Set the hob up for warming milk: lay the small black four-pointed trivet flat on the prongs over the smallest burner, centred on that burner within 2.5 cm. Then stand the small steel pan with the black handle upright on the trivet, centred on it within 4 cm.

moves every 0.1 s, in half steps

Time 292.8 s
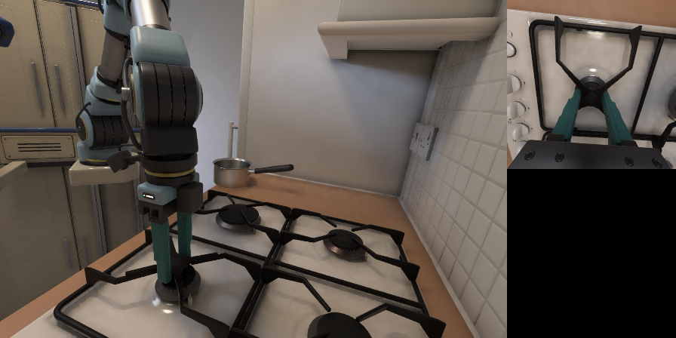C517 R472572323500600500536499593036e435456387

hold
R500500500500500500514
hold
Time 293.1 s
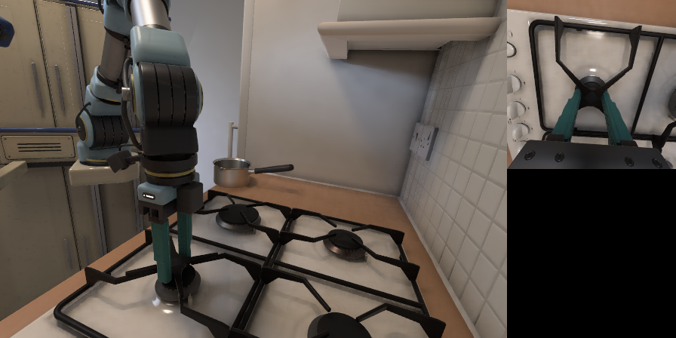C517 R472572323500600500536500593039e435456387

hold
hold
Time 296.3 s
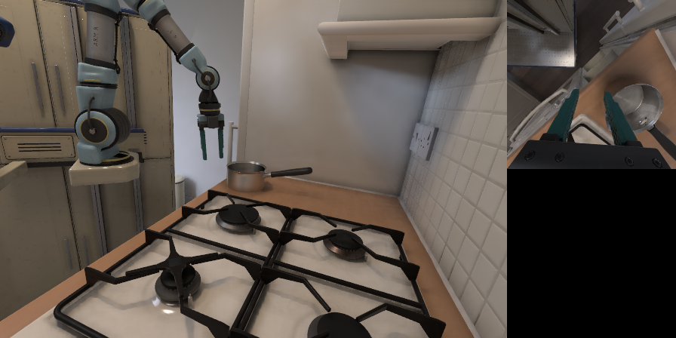C517 R468560443508600503593492535044e397435430

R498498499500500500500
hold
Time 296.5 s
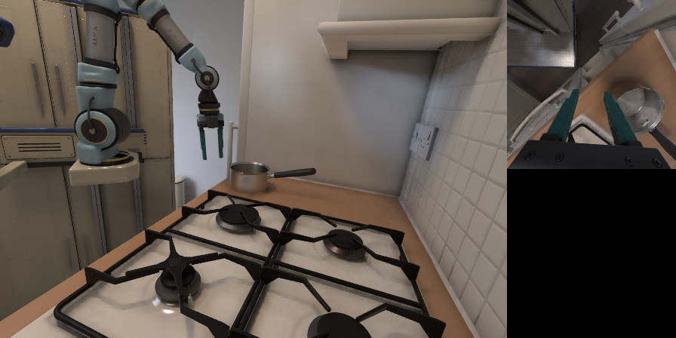C517 R467559443508600503593492535044e397435430

hold
R518502488
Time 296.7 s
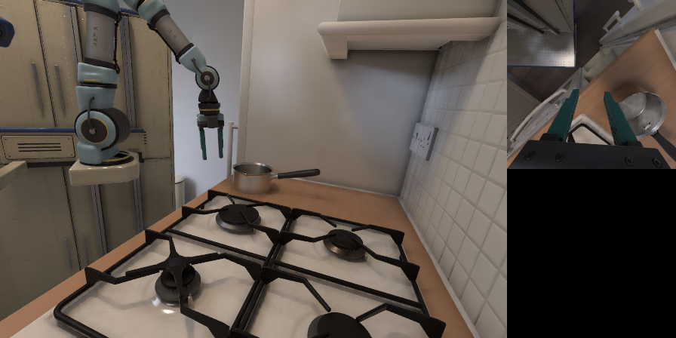C517 R467559443508600503593492535044e397435430

R540502476500498500497
R561504465500496500500
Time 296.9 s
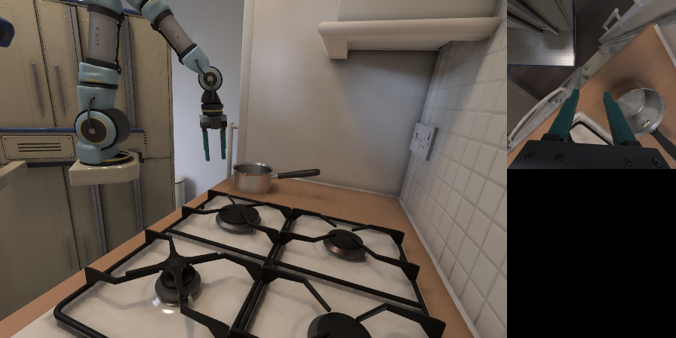C517 R471560441508600503593492535041e401435430

R568510461500494500497
R560532467
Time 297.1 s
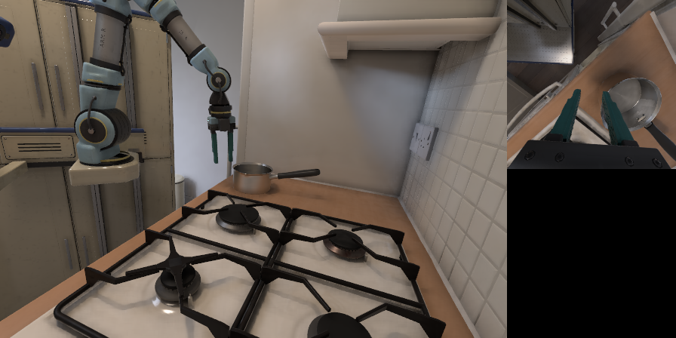C517 R479561437507600503592492537038e408437429

R540554478500498500495
R523564491
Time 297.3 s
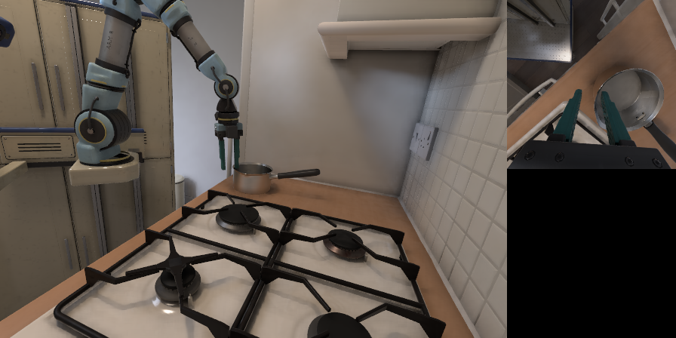C517 R484566434507600503592492538033e416438429

R510560499499500497495
R503548502
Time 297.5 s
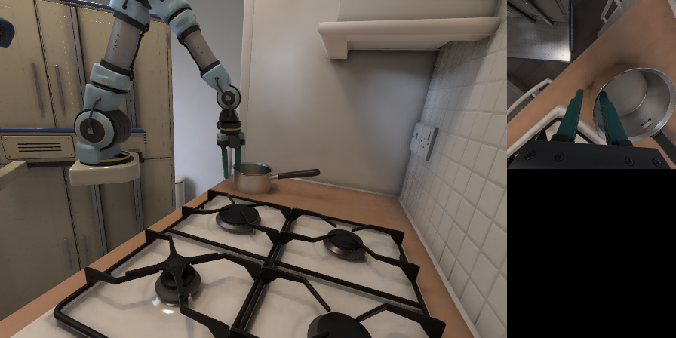C517 R485573434507600503592492538028e422441429

R502536501
R500520500
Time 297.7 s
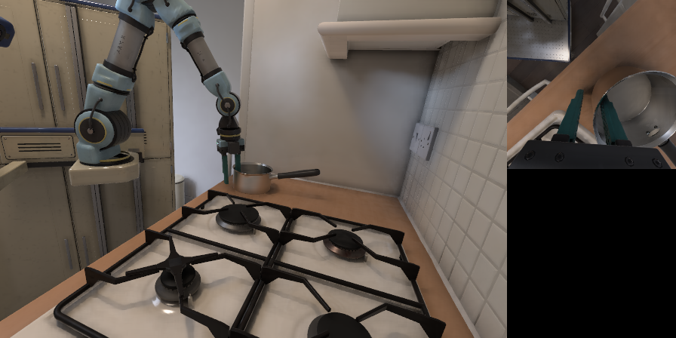C517 R485577434508600503592492538028e426442429

hold
hold
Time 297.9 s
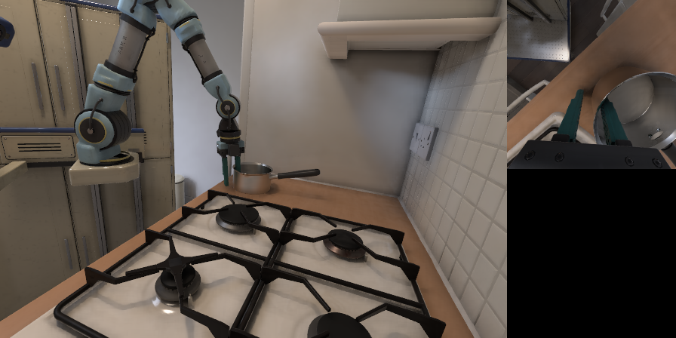C517 R485578434508600503592492538028e427442429

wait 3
R501500498
hold
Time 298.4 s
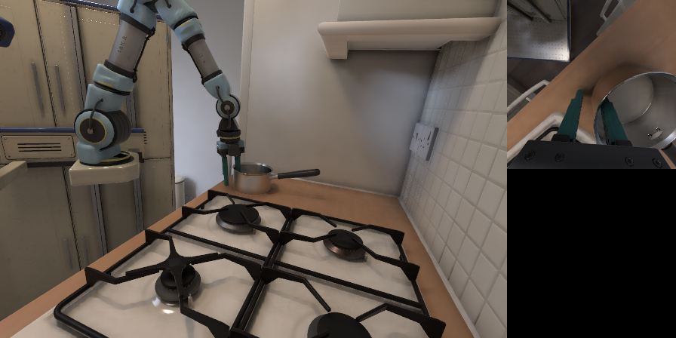C517 R485578434508600503592491538028e427442429

hold
hold
R509494494
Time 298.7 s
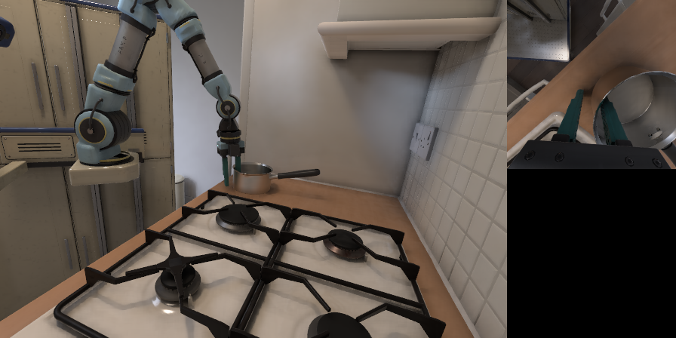C517 R485579434508600503592491538028e427442429

R517492489
R511494490
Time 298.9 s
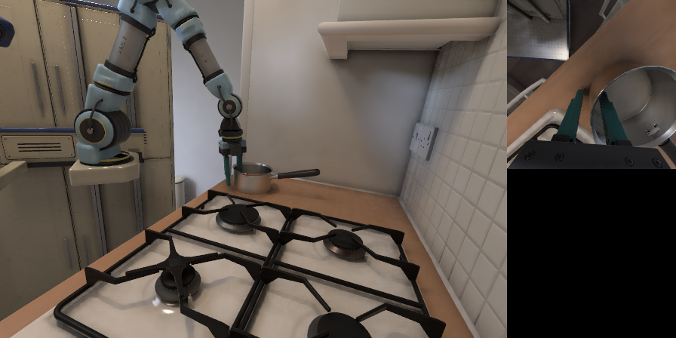C517 R487578433508600503592491538028e427442429

R503498495
hold
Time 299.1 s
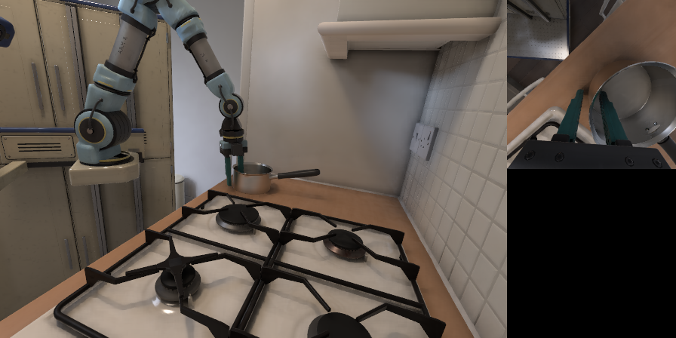C517 R488578433508600503592492538028e428443429

R500498500
R500498500500500500472
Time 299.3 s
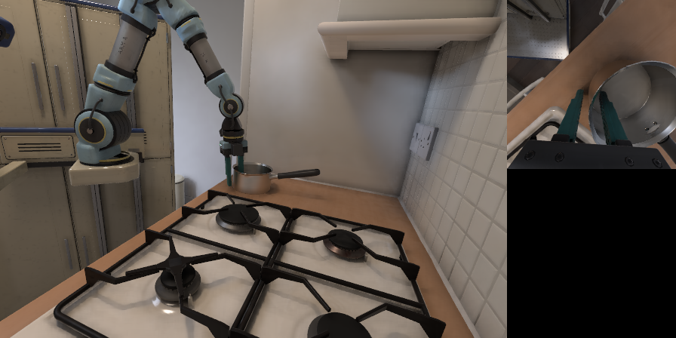C517 R488577433508600503592491538028e428443429

hold
hold
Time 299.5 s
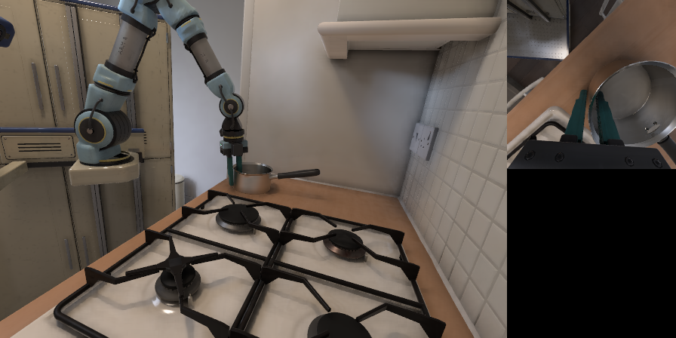C517 R488578433508600503592492538016e428443429

hold
hold
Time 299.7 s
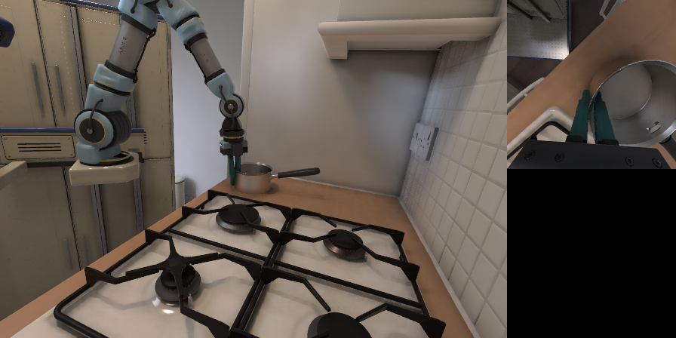C517 R488578433507600503592492538008e428443429

hold
R500494500
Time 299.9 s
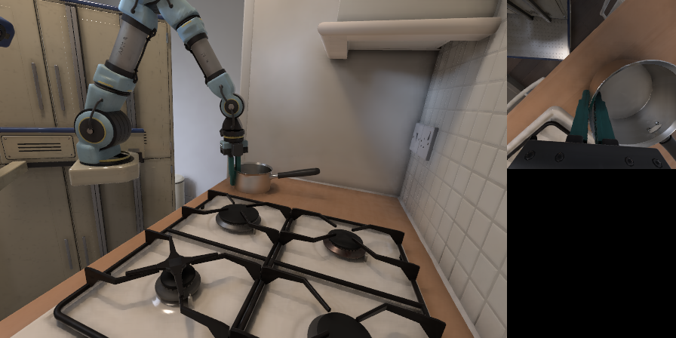C517 R488578433507600503592493538008e428443429

R498474496
R497448491
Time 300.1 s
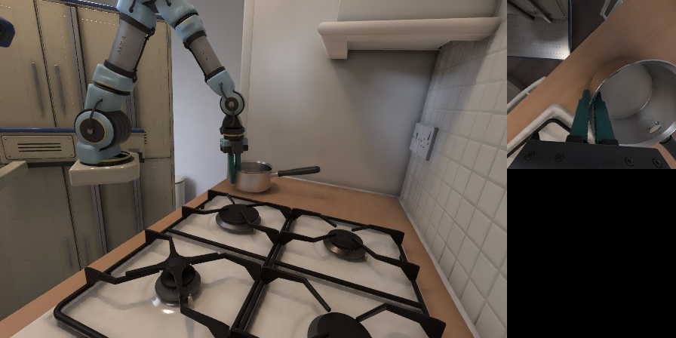C517 R488576432507600503592493538008e426442429

R495422482
R491408473
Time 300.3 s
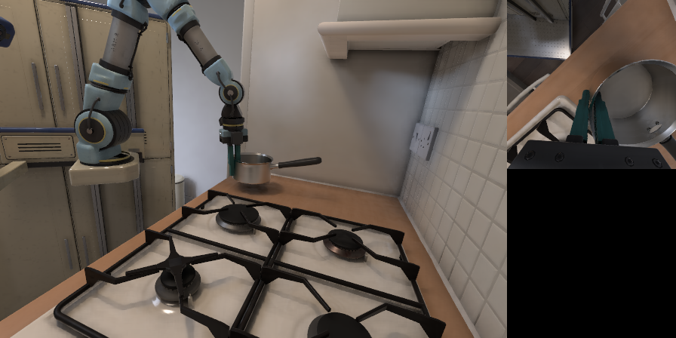C517 R487566430507600503592492538008e420440428

R487416451
R481438426
